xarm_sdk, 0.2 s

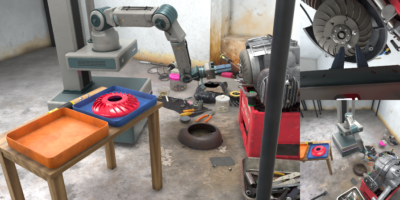R 716 19 397, 98 12 18, 4 70 -71, 23. Base. Camera 746 -1589 952, -25 87 -42, 97 25 -6
arm.set_servo_cartesian([715.6, 19.2, 396.5, -76.2, 42.6, -73.4])
arm.set_gripper_position(180)
base.move(0.0, 0.0, 0.0)

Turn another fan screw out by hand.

arm.set_servo_cartesian([718.1, 18.3, 397.2, -76.5, 42.5, -73.7])
